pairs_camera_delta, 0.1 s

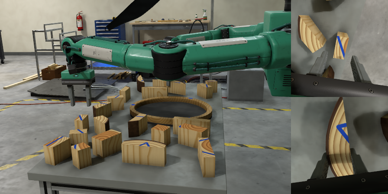R 139 -77 1699, 3 96 28, -63 23 -74, 44. L -239 21 1172, 4 96 27, -99 -1 16, 51. Camera 441, -3 -96 -27

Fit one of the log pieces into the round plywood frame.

R: position x=-1 y=-35 z=-14 rotation rx=-0.1 ry=-1.7 rz=-0.5 grip=-10 | L: position x=+0 y=+0 z=+0
